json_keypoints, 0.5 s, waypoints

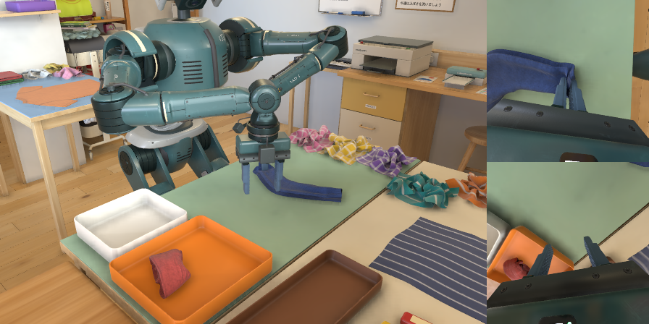R 509 -197 123, -1 0 -100, 58 81 -1, 60. L 298 57 16, 11 -7 -99, -86 49 -13, 7. Base. Camera 1040 -816 565, -62 66 -42, 73 69 -1
{"right": {"points": [510.6, -196.8, 243.0, 486.1, -229.7, 123.3, 532.8, -164.3, 122.7]}, "left": {"points": [285.7, 64.5, 135.3, 286.9, 63.1, 14.6, 310.1, 50.0, 17.9]}, "base": [0.0, 0.0, 0.000]}

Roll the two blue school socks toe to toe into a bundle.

{"right": {"points": [510.7, -196.9, 242.9, 486.2, -229.7, 123.2, 532.8, -164.4, 122.7]}, "left": {"points": [287.9, 63.1, 133.9, 290.3, 60.9, 13.4, 311.0, 49.3, 16.4]}, "base": [-0.2, -0.2, 0.000]}
